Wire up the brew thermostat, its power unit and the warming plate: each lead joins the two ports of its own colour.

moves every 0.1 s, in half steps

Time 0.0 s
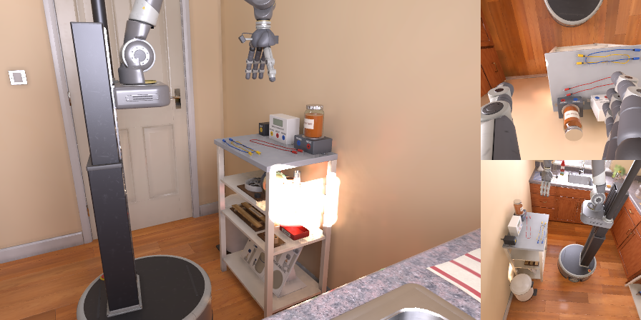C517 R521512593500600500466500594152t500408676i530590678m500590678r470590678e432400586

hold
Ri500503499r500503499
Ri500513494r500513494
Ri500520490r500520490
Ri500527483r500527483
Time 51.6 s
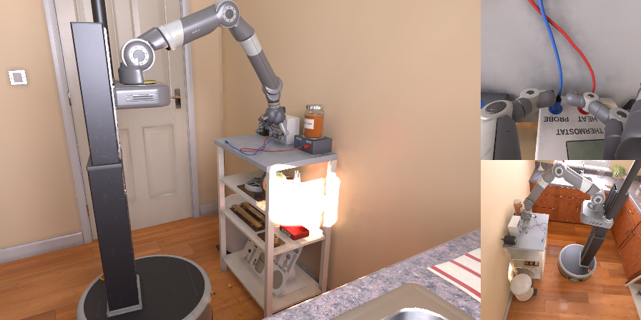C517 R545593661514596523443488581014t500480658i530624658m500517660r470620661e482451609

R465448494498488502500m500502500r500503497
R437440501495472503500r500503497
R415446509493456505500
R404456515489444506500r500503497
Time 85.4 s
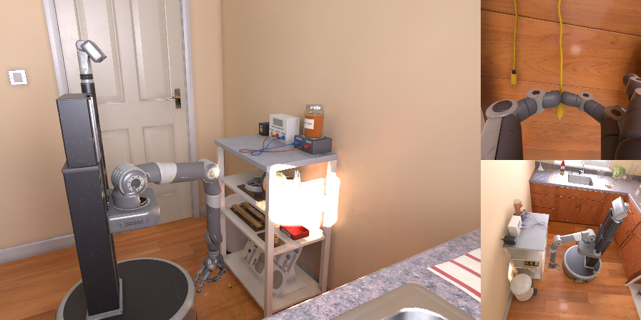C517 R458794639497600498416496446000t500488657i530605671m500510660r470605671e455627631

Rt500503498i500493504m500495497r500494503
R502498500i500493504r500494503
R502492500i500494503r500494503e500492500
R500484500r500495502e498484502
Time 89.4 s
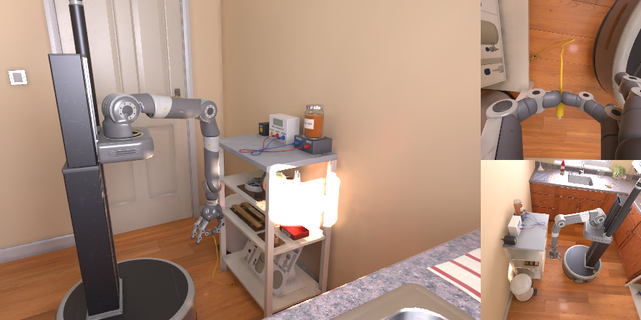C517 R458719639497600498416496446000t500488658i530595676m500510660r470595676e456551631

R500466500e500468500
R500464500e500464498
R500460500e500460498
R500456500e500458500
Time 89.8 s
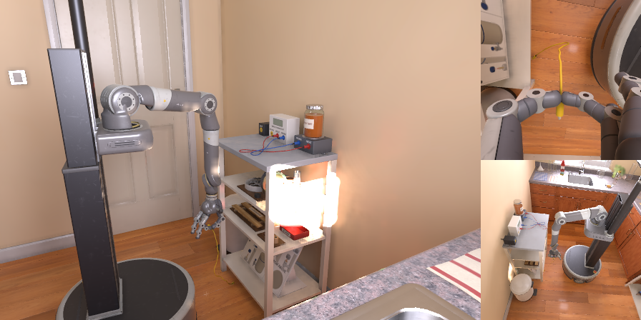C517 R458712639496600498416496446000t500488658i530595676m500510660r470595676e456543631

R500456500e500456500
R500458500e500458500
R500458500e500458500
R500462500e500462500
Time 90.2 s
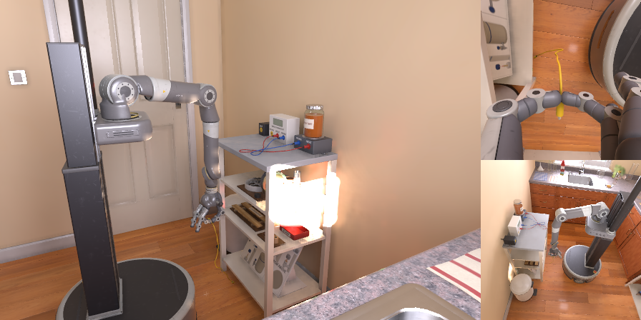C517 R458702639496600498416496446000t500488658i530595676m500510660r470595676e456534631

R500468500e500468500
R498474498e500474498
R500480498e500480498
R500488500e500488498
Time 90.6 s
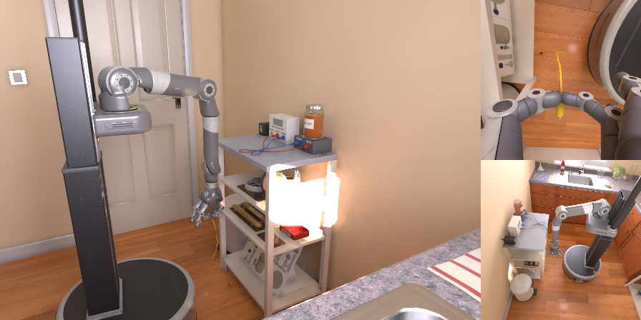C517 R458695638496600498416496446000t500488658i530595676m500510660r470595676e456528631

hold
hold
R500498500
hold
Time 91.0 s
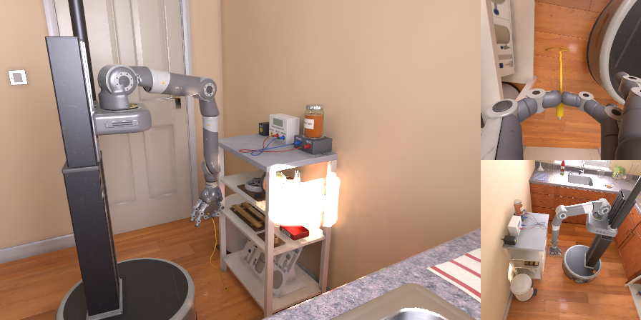C517 R458695639496600498416496446000t500488658i530595676m500510660r470595676e456527631

hold
hold
hold
hold
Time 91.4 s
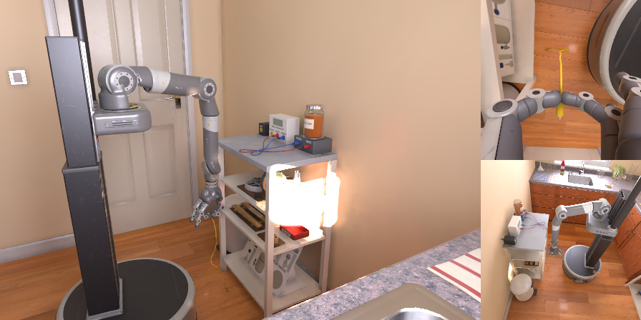C517 R458695639496600498416496446000t500488658i530595676m500510660r470595676e456527631

R500486500
R500470502
R500448502
R498424502
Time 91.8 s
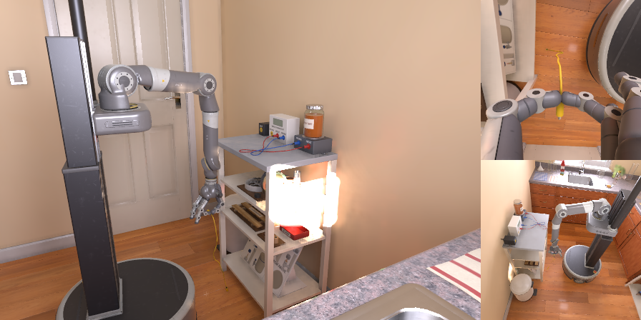C517 R458688639497600498416496446000t500488658i530595676m500510660r470595676e456521632

R497398506m500494496
R497380508
R495370507t500504498m500493496
R495366507500504502500t500505497m500491495
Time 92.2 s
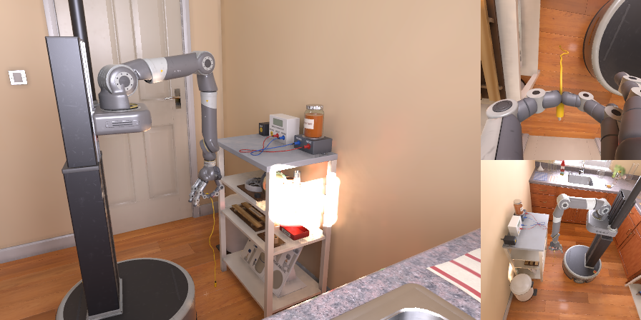C517 R457663640497600498416497446000t500488657i530595676m500510660r470595676e454496631

R494364511500506502500t500506497m500490494
R494364511498508502500t500507496m500489494e482380452
R494364513498510502500t500508496m500488493e473382448
R493364515500512502500e471388438
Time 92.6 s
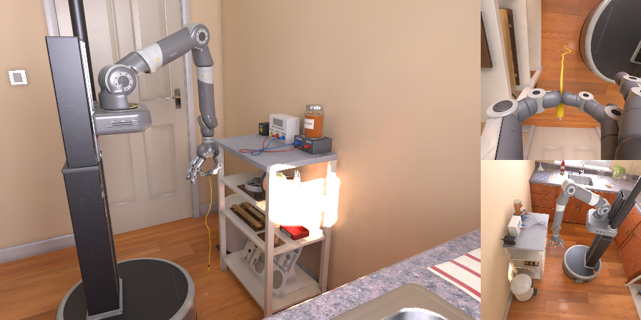C517 R456633643497600498412496452000t500489658i530595676m500510660r470595676e450468621

R493366515500516502500e468394431
R491366515500520502500t500508495m500487492e460402430
R491366517498520502500e452410430
R493364517498520502500e443416433
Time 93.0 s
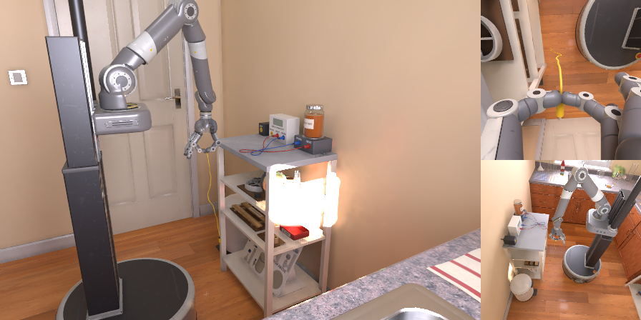C517 R454604646497600499407497464000t500489658i530595676m500510660r470595676e440446607

R493364517500522502500
R491364519502524502500
R491364517504522503500
R493364517506522503500
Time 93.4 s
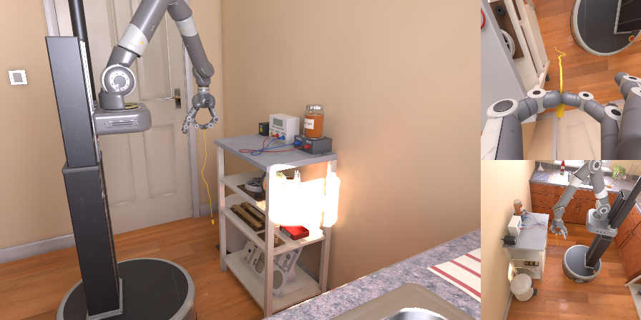C517 R452578649497600500402497478000t500489658i530595676m500510660r470595676e424430592

R493364517506522503500
R492364519508522503500
R492364519509522504500
R496362520512524502500
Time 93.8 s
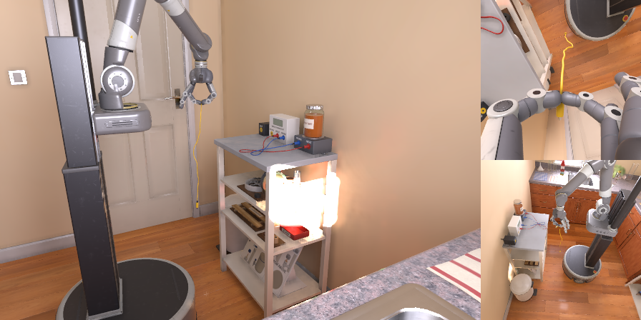C517 R450544653496600507400496496000t500489658i530595676m500510660r470595676e405420581

R502362523514524501500
R506362523514522501500
R511364526514522501500
R517364530514522501500
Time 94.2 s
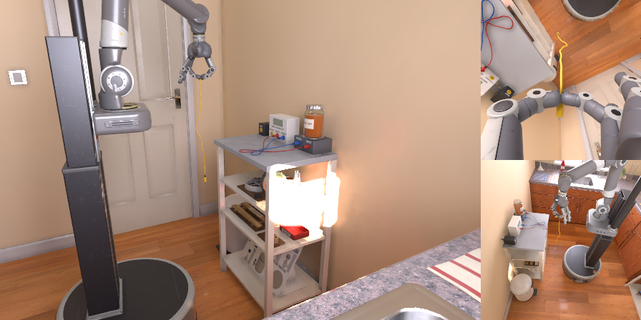C517 R451515658499598518401497513000t500489658i530595676m500510660r470595676e389417575

R521364532514522499500
R526362535514520499500
R532364538514516499500
R538374539513514496500
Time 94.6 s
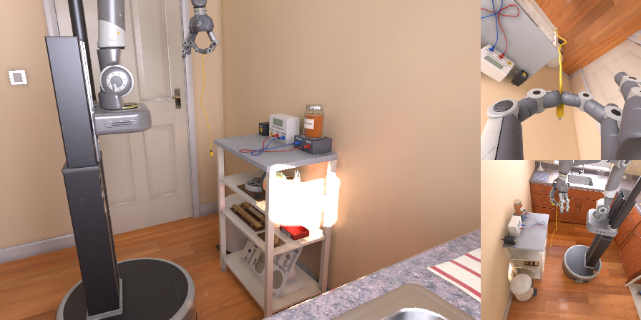C517 R456485666504596529404496527000t500489658i530595676m500510660r470595676e386417574

R543392542513512496500
R545414545515510497500
R551442546515508495500
R555464547513504494500
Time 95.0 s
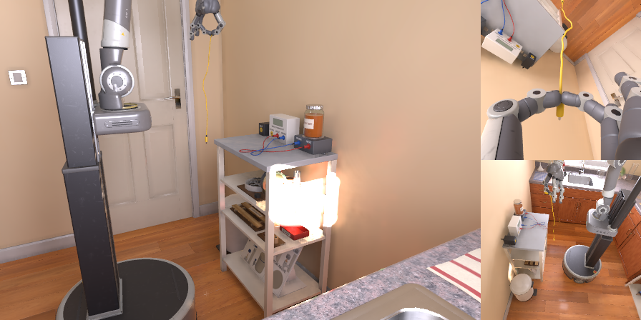C517 R466466675510592537406496534000t500489658i530595676m500510660r470595676e394418577

R553484546511502496500
R551496544511500496500
R544500538509500497500
R539500533507500497500
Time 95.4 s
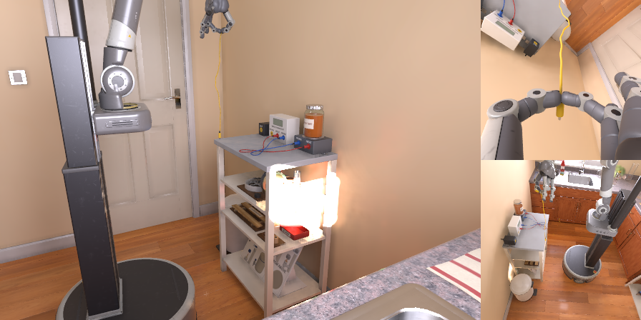C517 R477464685512590543406496535000t500489658i530595676m500510660r470595676e405421582

R535500531507500497500t500507496m500489494r500499501
R531500528t500506497i500499501m500490495
R526498523t500505497m500491495
R523498520t500504498m500494497
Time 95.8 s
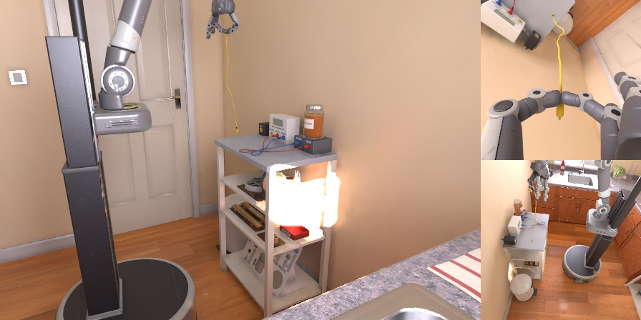C517 R483464691512588545406496534000t500489658i530594676m500510660r470594677e413423586

R518500515
R512500510
R509498506
R506500503
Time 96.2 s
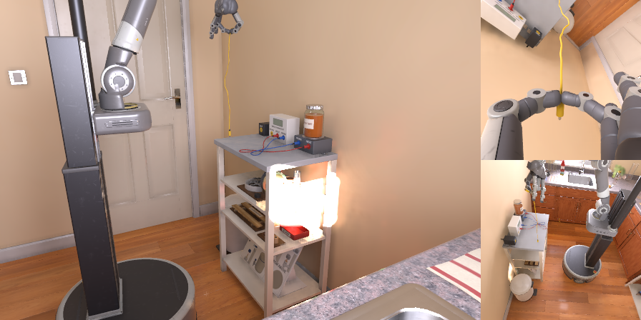C517 R487464694513588545406496535000t500489658i530594677m500510660r470594677e417425588

R502500502
hold
R500498500
hold
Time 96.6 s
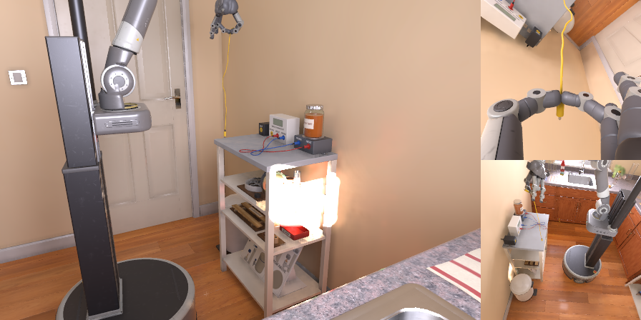C517 R487464694513588545406496535000t500489658i530594677m500510660r470594677e417426589

hold
hold
hold
hold
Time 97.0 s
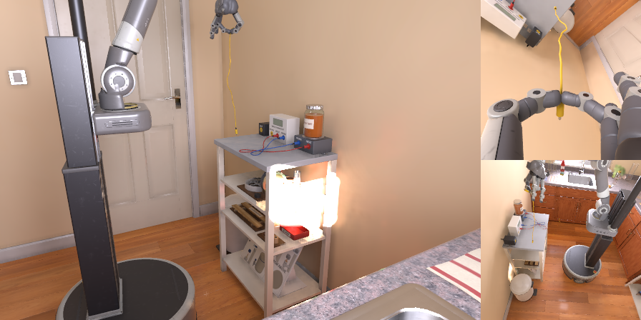C517 R487464694513588545406496535000t500489658i530594677m500510660r470594677e417426589

hold
hold
hold
hold
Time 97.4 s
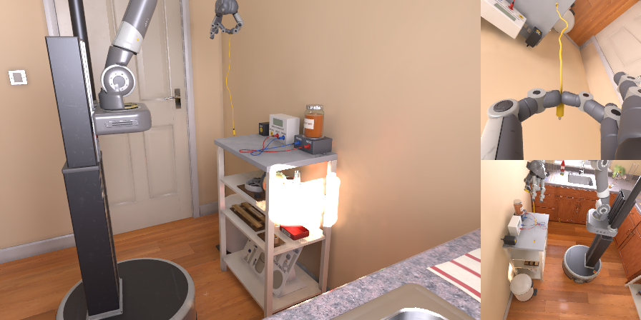C517 R487464694513588545406496535000t500489658i530594677m500510660r470594677e417426589

hold
hold
hold
hold
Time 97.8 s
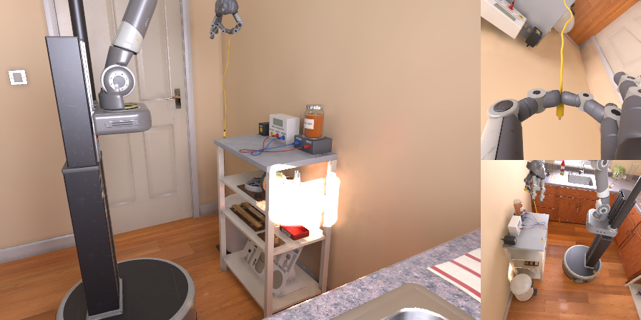C517 R487464694513588545406496535000t500489658i530594677m500510660r470594677e417426589

hold
hold
hold
hold
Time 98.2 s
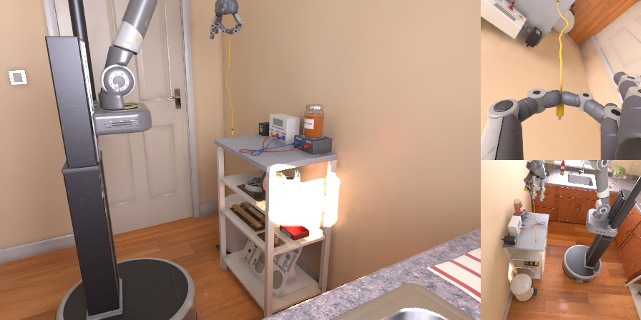C517 R487464694513588545406496535000t500489658i530594677m500510660r470594677e417426589

hold
hold
hold
hold
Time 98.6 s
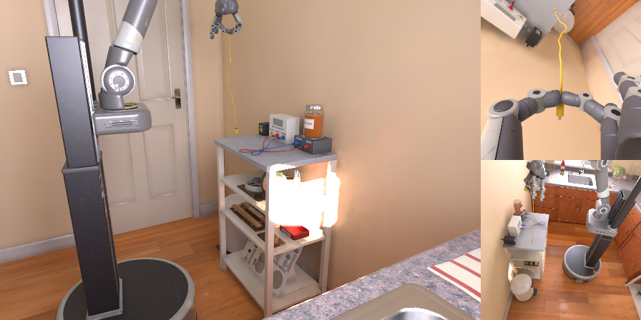C517 R487464694513588545406496535000t500489658i530594677m500510660r470594677e417426589

hold
hold
hold
hold
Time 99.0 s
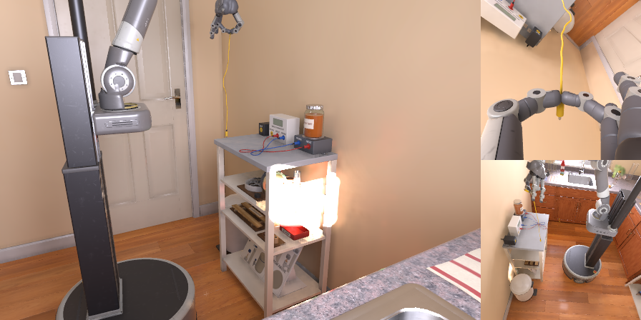C517 R487464694513588545406496535000t500489658i530594677m500510660r470594677e417426589

hold
hold
hold
hold
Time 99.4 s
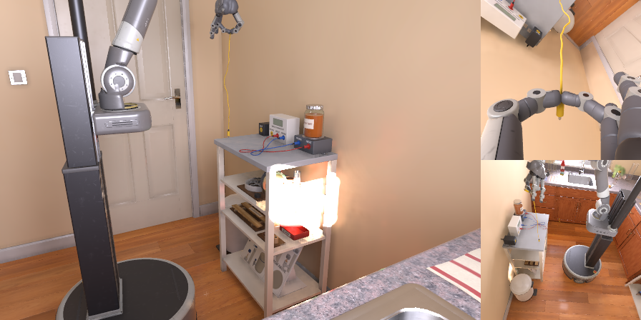C517 R487464694513588545406496535000t500489658i530594677m500510660r470594677e417426589

hold
hold
hold
hold
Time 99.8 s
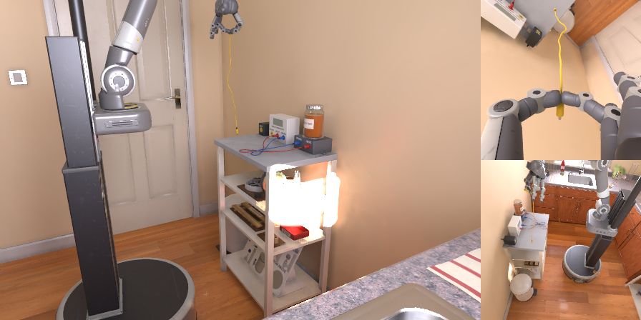C517 R487464694513588545406496535000t500489658i530594677m500510660r470594677e417426589

hold
hold
hold
hold
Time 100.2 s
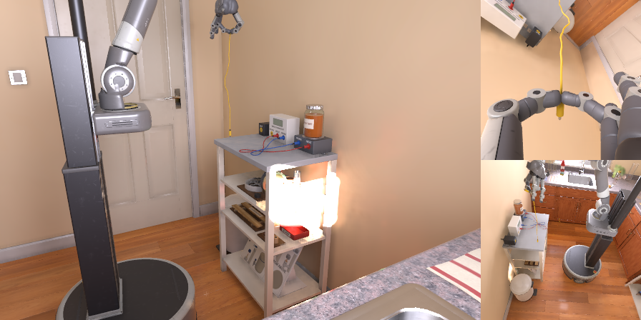C517 R487464694513588545406496535000t500489658i530594677m500510660r470594677e417426589

hold
hold
hold
hold
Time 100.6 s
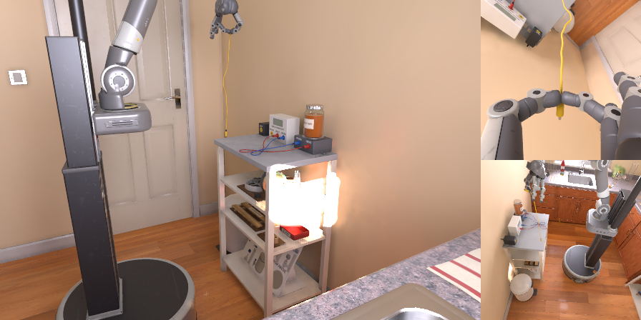C517 R487464694513588545406496535000t500489658i530594677m500510660r470594677e417426589

hold
hold
hold
hold
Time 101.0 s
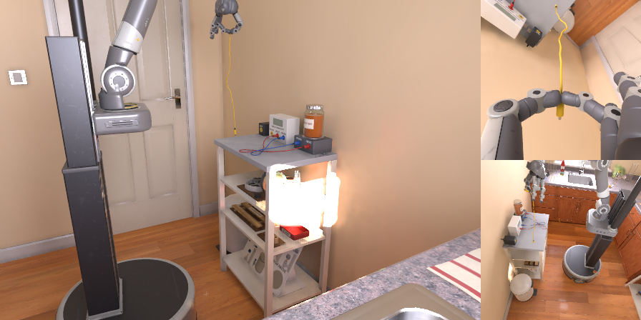C517 R487464694513588545406496535000t500489658i530594677m500510660r470594677e417426589

hold
hold
hold
hold
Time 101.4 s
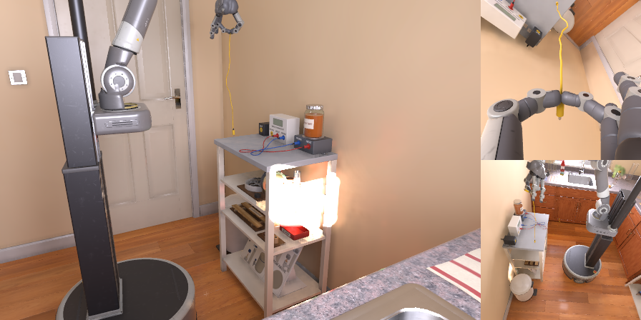C517 R487464694513588545406496535000t500489658i530594677m500510660r470594677e417426589

hold
hold
hold
hold
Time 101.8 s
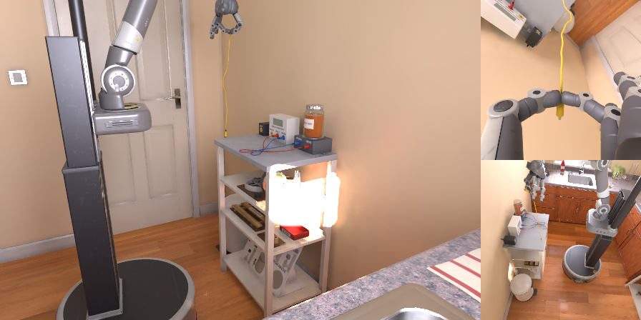C517 R487464694513588545406496535000t500489658i530594677m500510660r470594677e417426589

hold
hold
hold
hold
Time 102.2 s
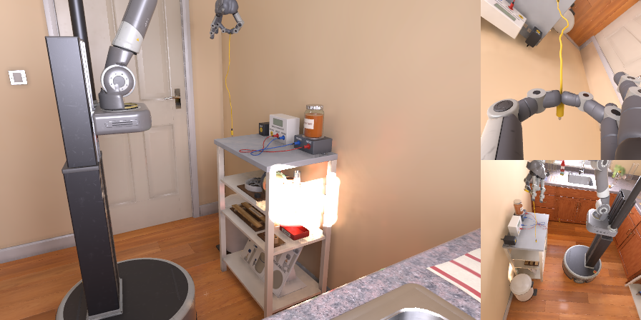C517 R487464694513588545406496535000t500489658i530594677m500510660r470594677e417426589

hold
hold
R510514502
R520528504
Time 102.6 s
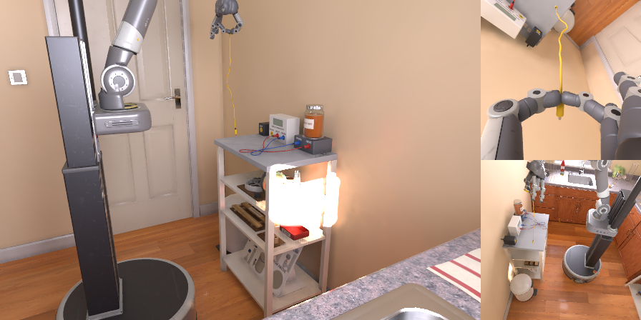C517 R487464694513588545406496535000t500489658i530594677m500510660r470594677e417426589

R526534505
R526536501
R529542485
R534550468
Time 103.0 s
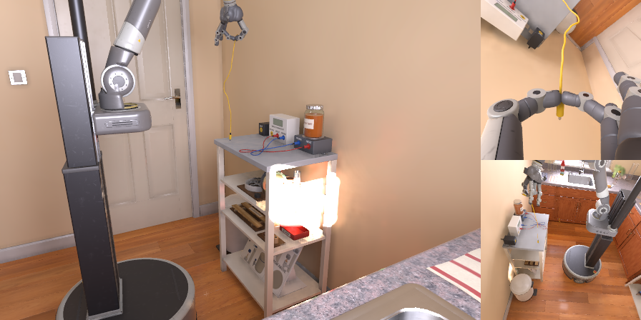C517 R493474694513588545406496534000t500489658i530594677m500510660r470594677e421427589

R537552452500500500500
R537552442
R537552440498500500500
R537554442498502502500
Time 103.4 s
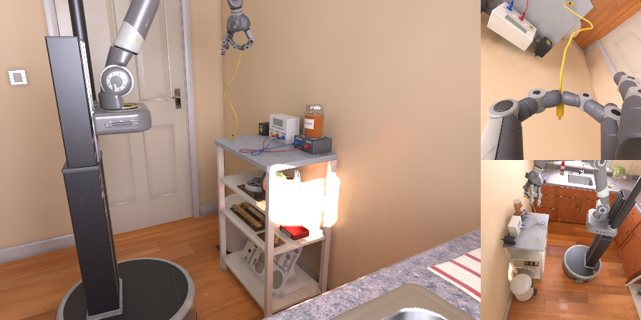C517 R502485682513588545406496534000t500489658i530594677m500510660r470594677e421426584

R535556441498502502500
R533560441498502502500
R529560442496504501500
R529564442496506501500
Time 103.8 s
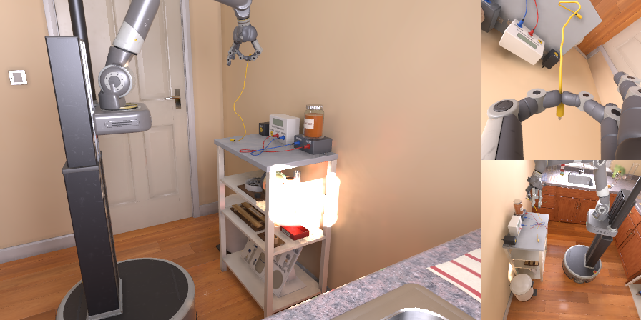C517 R509497671512589543407495536000t500489658i530594677m500510660r470594677e423427579

R526566444496508501500
R524568445496508501500
R518570448496510501500i500501499m500493496
R513574450495512503500
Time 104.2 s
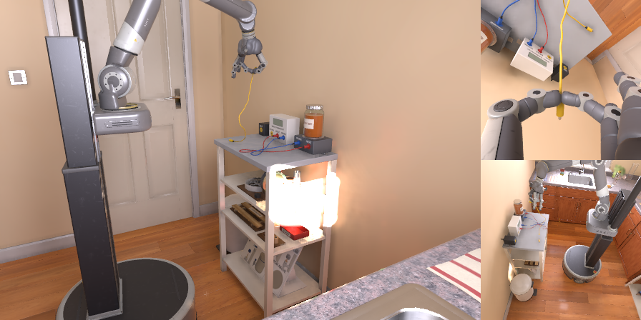C517 R515514658514591540410496542000t500489658i530594677m500510660r470594677e425427577

R504578456493514503500
R497582463493516503500m500494497
R487584471493518503500t500505497m500492496
R482586478491520504500m500491495
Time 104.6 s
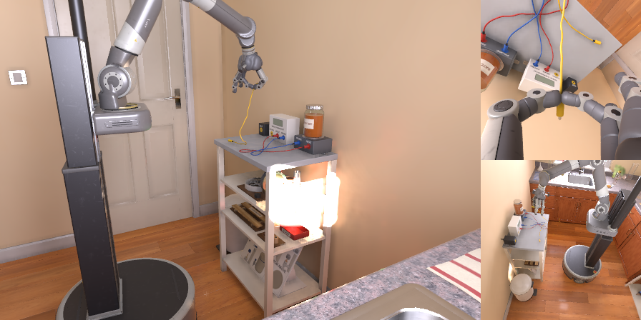C517 R515529650516592535415495552000t500489658i530595676m500510660r470594677e427428576

R482586497491522504500t500506496m500490494
R485586514491522506500t500507495m500489493
R488582532491522506500t500508495m500487492
R492578545493520507500
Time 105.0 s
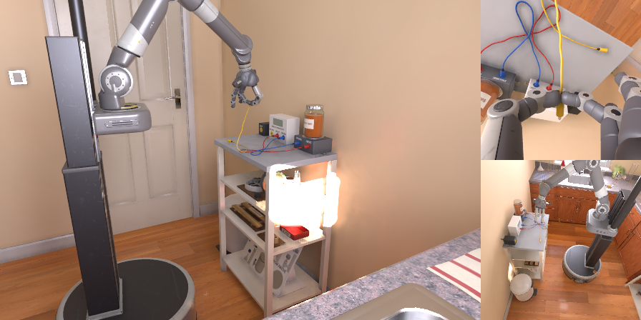C517 R511549650516595526424495565000t500489658i530595676m500510660r470594677e433432584

R495574552493518507500
R500572555493518505500
R508572554493518505500e530550572
R517574552495516505500e534558571
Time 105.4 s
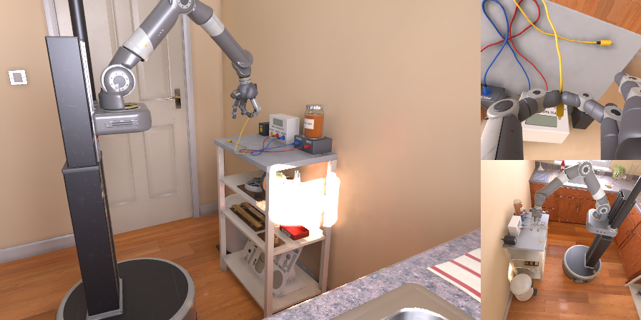C517 R511567663514597517436496577000t500489658i530595676m500510660r470594677e440442599

R526572549495514505500
R530572546497512506500
R533568543497510504500
R536564539498508502500
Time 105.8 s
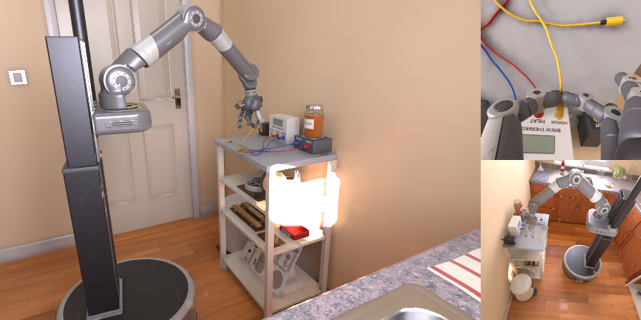C517 R517583673511599512444496583000t500489658i530595676m500510660r470594677e449458612

R538558535498506502500
R539554530
R534546525500502500500
R527536519500502500500
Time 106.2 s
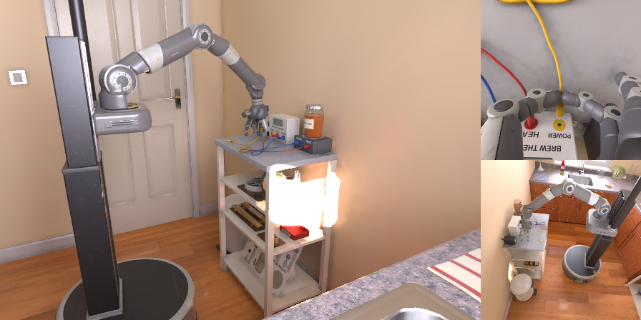C517 R525596680510599510447497585000t500489658i530595676m500510660r470594677e455474619

R516520511
R506506503
hold
hold
